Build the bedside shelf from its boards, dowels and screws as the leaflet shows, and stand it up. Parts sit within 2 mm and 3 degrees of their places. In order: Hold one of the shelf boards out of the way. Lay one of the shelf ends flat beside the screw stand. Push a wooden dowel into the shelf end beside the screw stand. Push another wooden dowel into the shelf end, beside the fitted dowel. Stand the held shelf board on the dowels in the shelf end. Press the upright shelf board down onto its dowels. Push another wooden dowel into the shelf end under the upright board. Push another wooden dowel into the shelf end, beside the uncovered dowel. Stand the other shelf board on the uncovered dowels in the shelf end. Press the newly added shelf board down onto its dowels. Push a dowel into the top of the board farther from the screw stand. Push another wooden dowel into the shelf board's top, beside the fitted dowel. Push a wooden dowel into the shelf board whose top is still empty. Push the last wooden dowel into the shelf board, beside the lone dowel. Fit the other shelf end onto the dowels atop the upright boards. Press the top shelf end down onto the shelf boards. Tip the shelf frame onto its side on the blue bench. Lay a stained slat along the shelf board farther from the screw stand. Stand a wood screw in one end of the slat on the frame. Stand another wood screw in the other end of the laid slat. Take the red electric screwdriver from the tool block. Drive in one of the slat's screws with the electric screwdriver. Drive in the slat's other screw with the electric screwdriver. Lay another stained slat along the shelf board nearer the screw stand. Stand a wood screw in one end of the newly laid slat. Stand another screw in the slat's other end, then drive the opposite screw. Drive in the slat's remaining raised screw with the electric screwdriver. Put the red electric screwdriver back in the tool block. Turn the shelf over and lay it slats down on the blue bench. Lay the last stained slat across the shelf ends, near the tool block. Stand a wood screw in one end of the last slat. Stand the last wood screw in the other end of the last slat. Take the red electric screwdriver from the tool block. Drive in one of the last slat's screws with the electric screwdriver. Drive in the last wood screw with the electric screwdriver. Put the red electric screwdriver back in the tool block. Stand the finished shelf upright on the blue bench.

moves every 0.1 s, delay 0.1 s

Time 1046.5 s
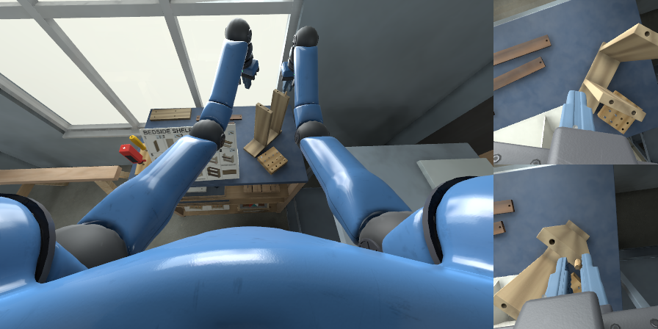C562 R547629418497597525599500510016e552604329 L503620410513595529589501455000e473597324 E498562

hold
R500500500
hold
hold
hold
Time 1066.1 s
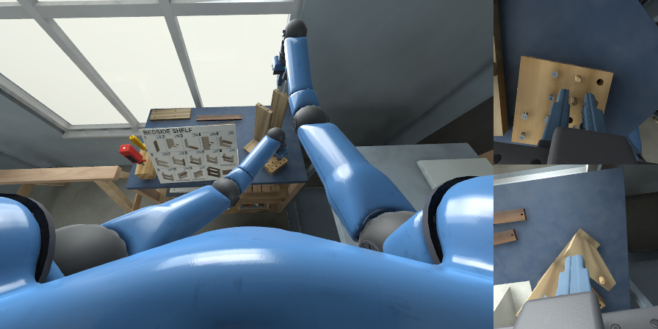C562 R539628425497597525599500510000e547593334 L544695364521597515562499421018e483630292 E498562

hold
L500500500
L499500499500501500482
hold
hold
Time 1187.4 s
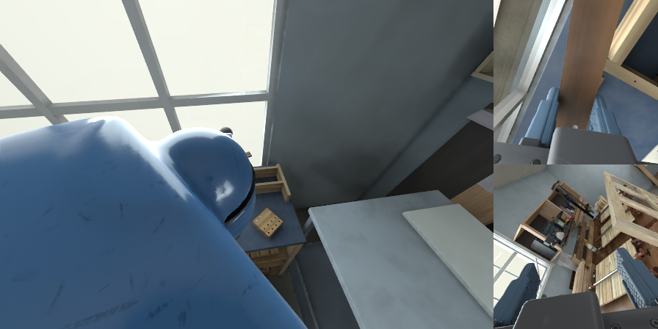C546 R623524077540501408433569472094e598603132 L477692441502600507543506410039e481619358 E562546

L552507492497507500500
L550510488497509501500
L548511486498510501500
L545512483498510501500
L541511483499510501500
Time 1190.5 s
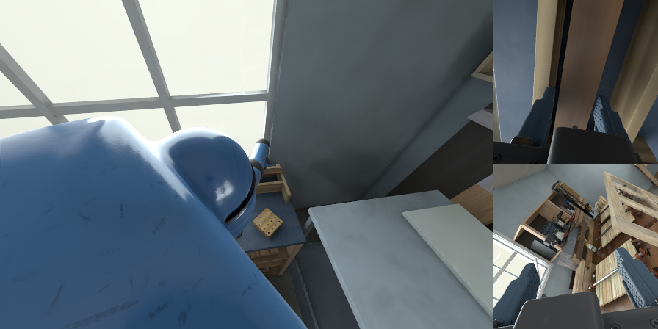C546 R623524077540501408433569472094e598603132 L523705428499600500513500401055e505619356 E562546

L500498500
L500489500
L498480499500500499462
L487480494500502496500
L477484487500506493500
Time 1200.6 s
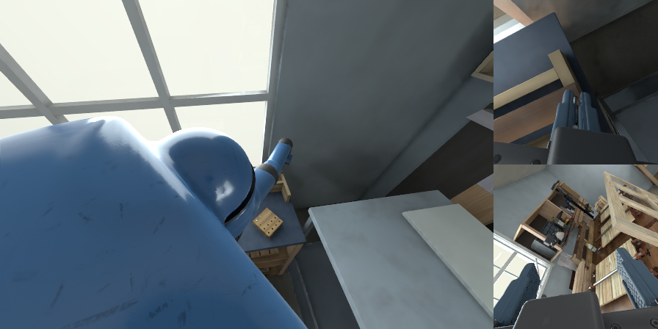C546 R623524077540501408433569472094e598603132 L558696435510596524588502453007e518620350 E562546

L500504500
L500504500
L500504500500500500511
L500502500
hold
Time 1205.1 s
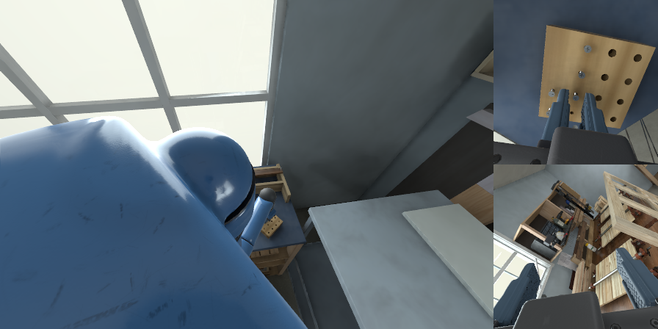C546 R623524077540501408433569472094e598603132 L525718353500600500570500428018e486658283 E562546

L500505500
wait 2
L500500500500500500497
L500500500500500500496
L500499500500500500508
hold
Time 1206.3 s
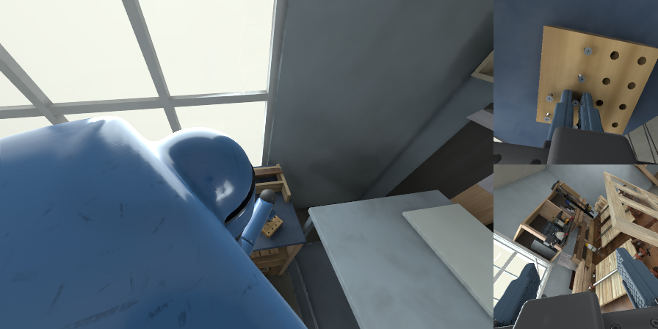C546 R623524077540501408433569472094e598603132 L525720353500600500570500428011e486658283 E562546

hold
L499495500
L499485500
L500479500
L500478500
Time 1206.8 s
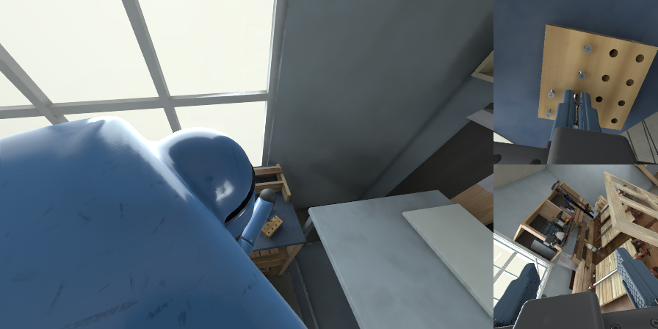C546 R623524077540501408433569472094e598603132 L525717353500600500570500428007e486658283 E562546

L500483500
L500492500
hold
hold
L500495516500498499500
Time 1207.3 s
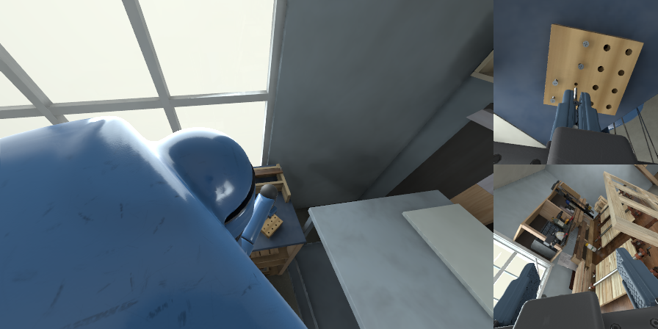C546 R623524077540501408433569472094e598603132 L525710353500600500570500428007e486658283 E562546

L499489531502495499500
L498485540503493500500
L497483544503492500500
L494481547503491499500
L491481548503490499500
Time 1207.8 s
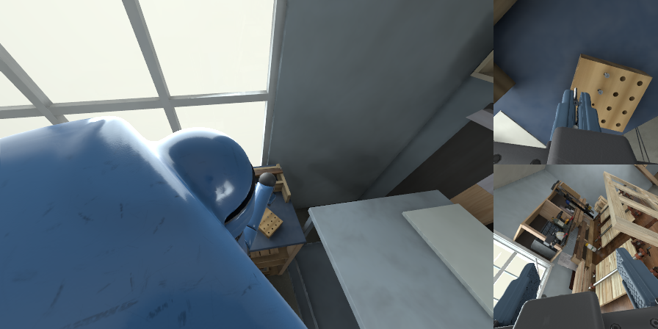C546 R623524077540501408433569472094e598603132 L524704369501600503576502436007e492657295 E562546

L489480547503490500500
L486479547503490500500
L484480547503490499500
L482481546503490499500
L479483545503489500500
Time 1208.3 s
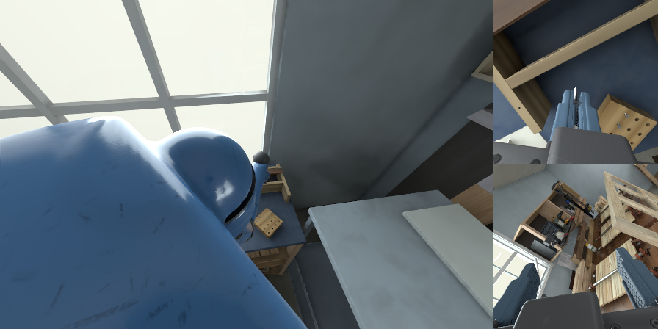C546 R623524077540501408433569472094e598603132 L517693396501600508587503452007e496651316 E562546

L476486544503488499500
L471491542501487499500
L467496537499487499500
L465504527497489499500
L464511517495490500500
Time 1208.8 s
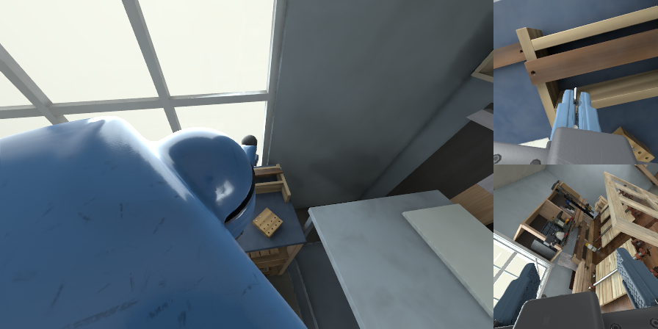C546 R623524077540501408433569472094e598603132 L503687420500599510596502474007e493641335 E562546

L467514506493492500500
L473513498493495500500
L485508497496497500500
hold
hold
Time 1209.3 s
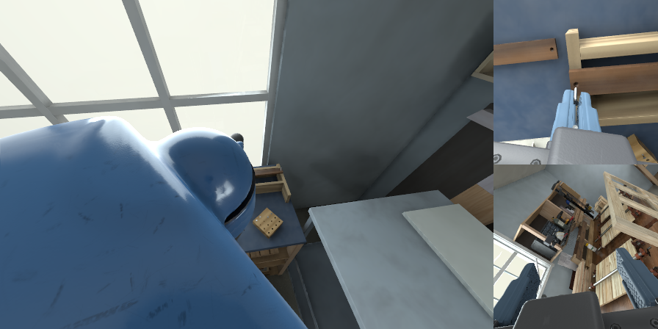C546 R623524077540501408433569472094e599603132 L487693423500600499599500486007e487635344 E562546

hold
hold
hold
L499502501
L500504501
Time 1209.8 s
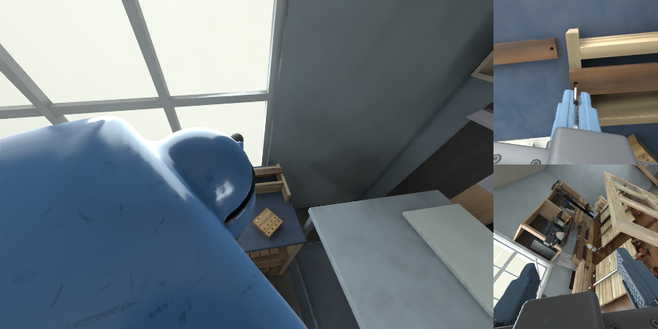C546 R623524077540501408433569472094e598603132 L487693423500600499599500486007e487635344 E562546

L500505501
L500505501501500500500
hold
hold
L500501500
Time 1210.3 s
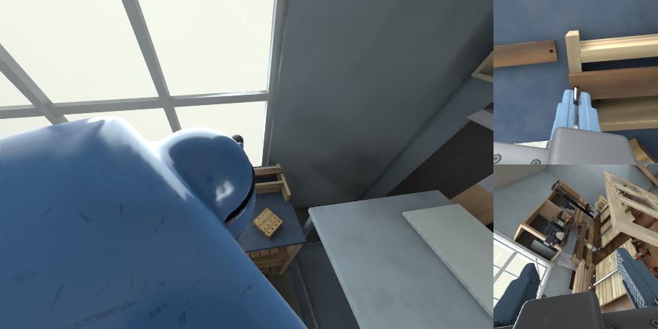C546 R623524077540501408433569472094e598603132 L487695424500600500599500486007e487635344 E562546

L500503500
L500504500
L500504500
L500506500
L500506500
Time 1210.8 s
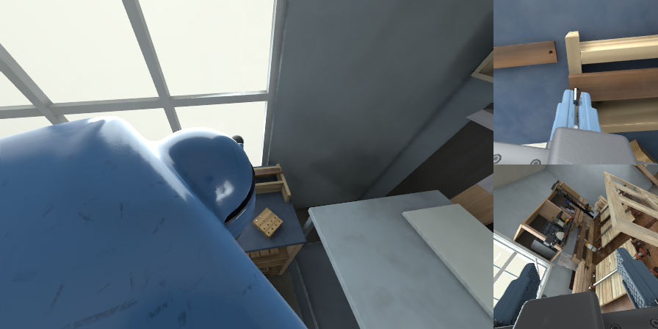C546 R623524077540501408433569472094e599603132 L487696424500600501599500486007e487635344 E562546

L500505499
hold
L501504499
L501503499
hold
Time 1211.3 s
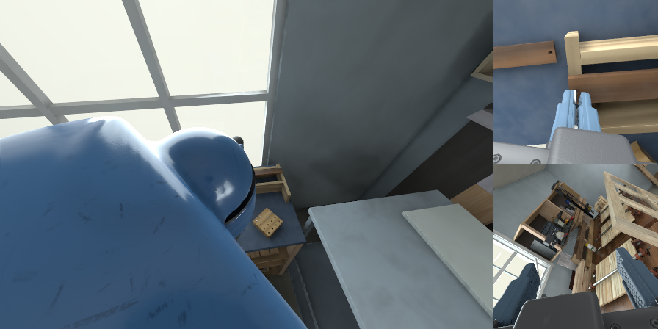C546 R623524077540501408433569472094e598603132 L488698424500600500599500486007e487635344 E562546

L500502499
hold
L500503500
L499504500
L499504500500500500511
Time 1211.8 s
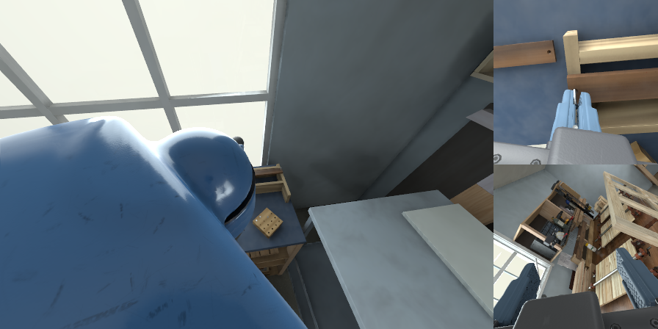C546 R623524077540501408433569472094e598603132 L488698424500600500599500486007e487635344 E562546

hold
hold
hold
hold
hold
hold
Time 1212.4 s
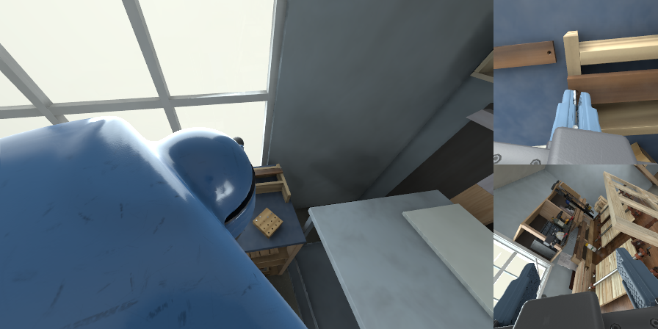C546 R623524077540501408433569472094e598603132 L488699424500600501599500486013e487635344 E562546

hold
L500499500
L500491500
L500484500
L500488500
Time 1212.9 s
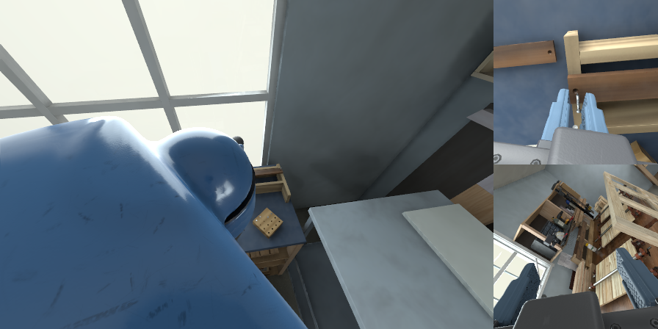C546 R623524077540501408433569472094e599603132 L488697424500600501599500486018e487636343 E562546

hold
hold
hold
hold
hold
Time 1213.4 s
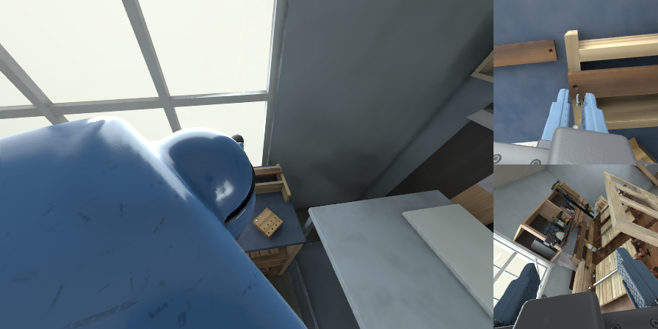C546 R623524077540501408433569472094e598603132 L488695424500600500599500486018e487636343 E562546

hold
L500501499506497499500
L501503499512494499500
L501504499514493500500
L501502499515493500500
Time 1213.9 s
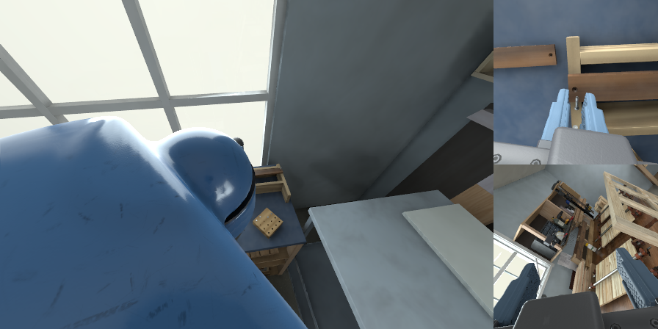C546 R623524077540501408433569472094e599603132 L488696423500599512600500492018e487640338 E562546

L501502499515492500500
L501503499514492500500
L500503499514493500500
L500502499514493499500
L500501500509496499500
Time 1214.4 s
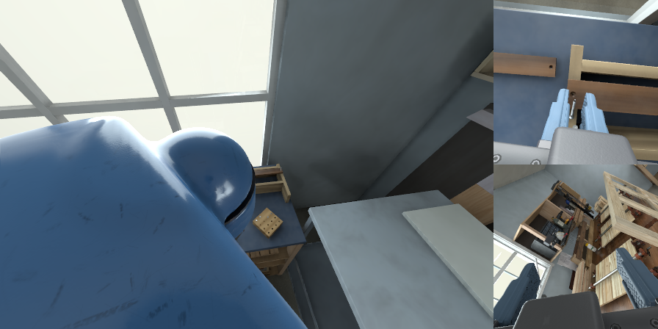C546 R623524077540501408433569472094e598603132 L488697423497592539600500507018e488649322 E562546

hold
L500500500
hold
L500501500
L500503500
L500506500500500501500
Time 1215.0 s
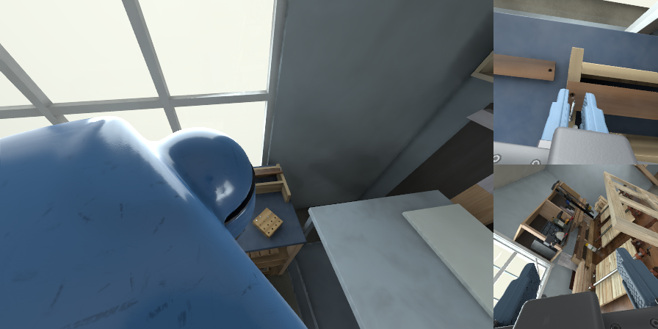C546 R623524077540501408433569472094e598603132 L488697423497590543600499509018e488651318 E562546

L500507500
L500507500
L500507500500499500500
L500506500
hold
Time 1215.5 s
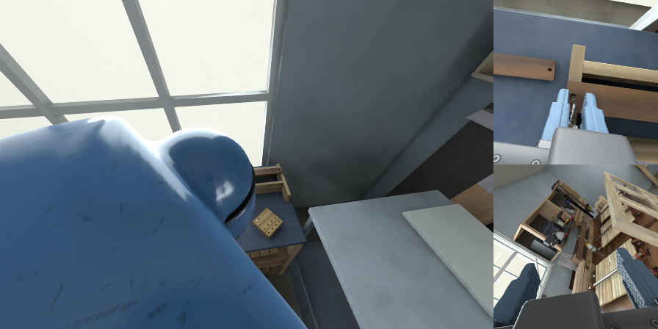C546 R623524077540501408433569472094e598603132 L488701423495590543600500510018e488651318 E562546

L500501500
L500500500500500500497
L500500500500500500508
hold
hold
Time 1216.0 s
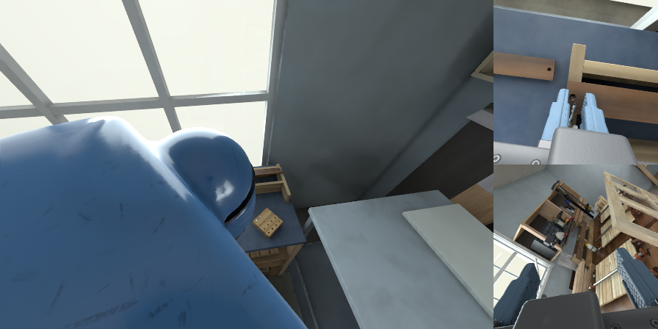C546 R623524077540501408433569472094e598603132 L489702423495590543599500510016e488651318 E562546

L500499500500500500497
hold
hold
L499500500500500500497
hold
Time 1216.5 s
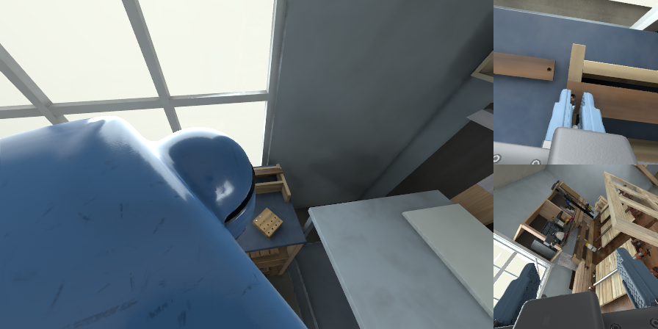C546 R623524077540501408433569472094e598603132 L489702423495590543599500510010e488651318 E562546

L500500500500500500497
hold
L500500500500500500497
hold
hold
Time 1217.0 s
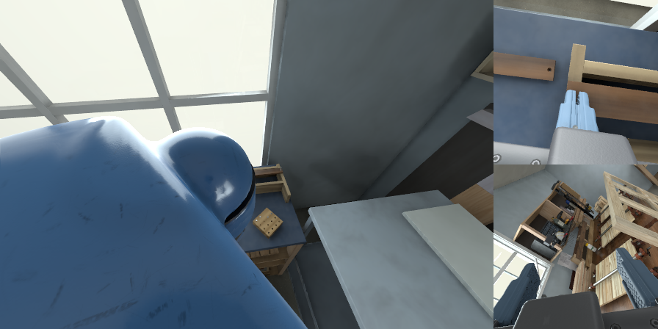C546 R623524077540501408433569472094e598603132 L488702423495590543599500510002e488651318 E562546

L500499500
L500494500
L500488500500500500508
L500486500
L500487500
L500492500
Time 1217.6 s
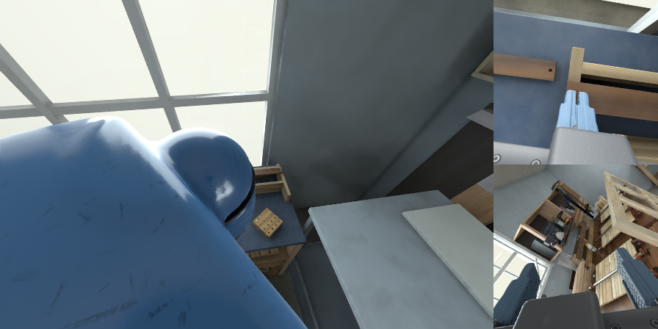C546 R623524077540501408433569472094e598603132 L489697423495590543599500510003e488651318 E562546

L500497500500500500508
hold
hold
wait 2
L510498489500499498500
L522496477500498495500
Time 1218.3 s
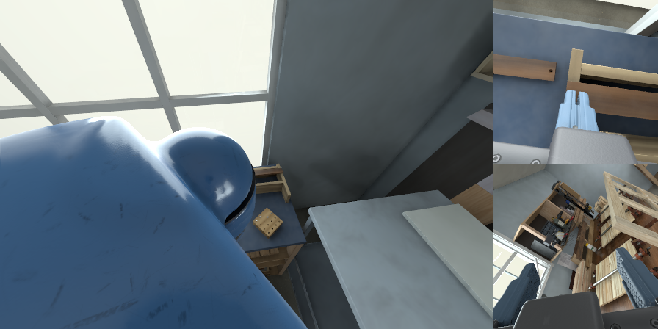C546 R623524077540501408433569472094e598603132 L489695422496590544599500510003e488651318 E562546

L531498472500499494500
L537502471498500494500
L541506471496500494500
L543510472494500494500
L543513473493501495500
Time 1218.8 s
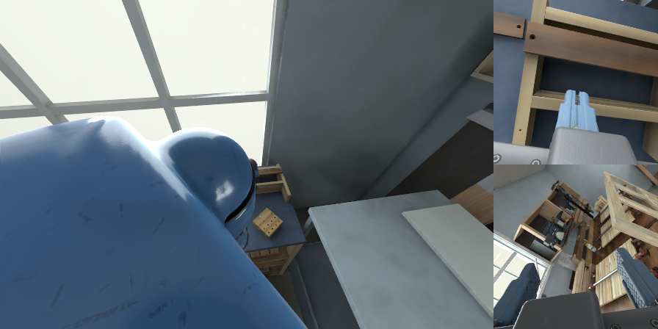C546 R623524077540501408433569472094e598603132 L509696407505591540599490512003e490655307 E562546

L543516473492501496500
L543518473490501497500
L542519473489501498500
L540520473489501499500
L539522472488501500500
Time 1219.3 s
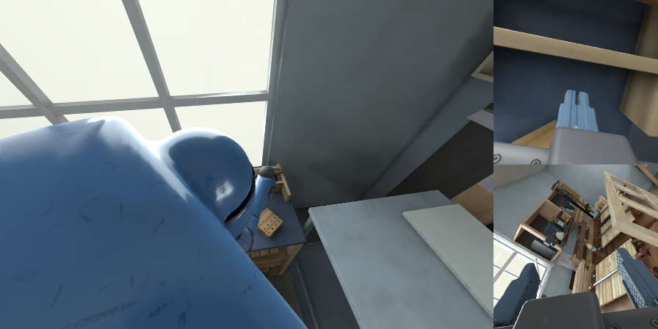C546 R623524077540501408433569472094e599603132 L533706391510597523598487513003e495655304 E562546

L539523471487501502500
L537523471486501503500
L535523470486501505500
L531523471487500506500
L519521482491500504500
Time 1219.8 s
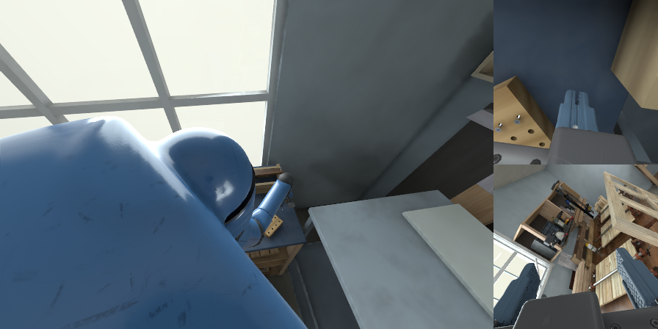C546 R623524077540501408433569472094e599603132 L553719375503600498599497514003e504652310 E562546

L507517493
L501513499
L499510500
L499506501
L499504500
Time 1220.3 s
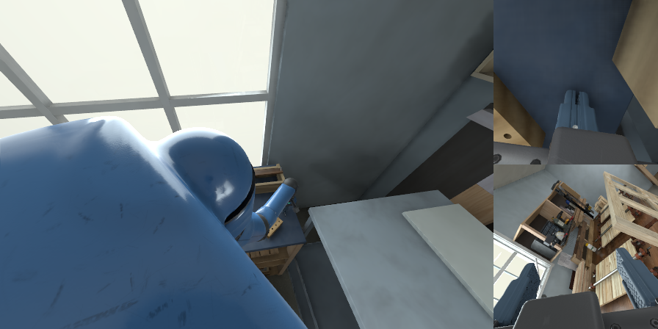C546 R623524077540501408433569472094e599603132 L557728372501600493599500514003e509650314 E562546

L500502500
hold
hold
hold
L499500501500500500514
L500500501500500500509
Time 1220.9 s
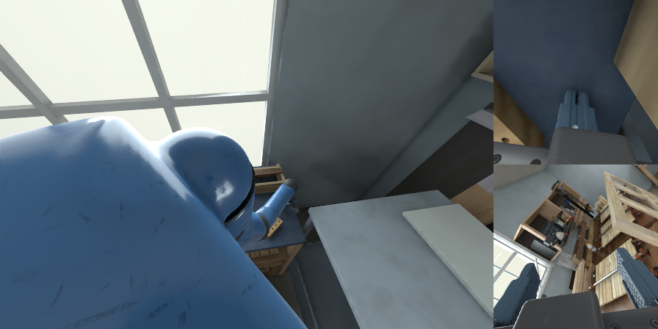C546 R623524077540501408433569472094e598603132 L557729372501600493599500514003e509649314 E562546

L500499500
hold
hold
L500500500
L500499500500500500512
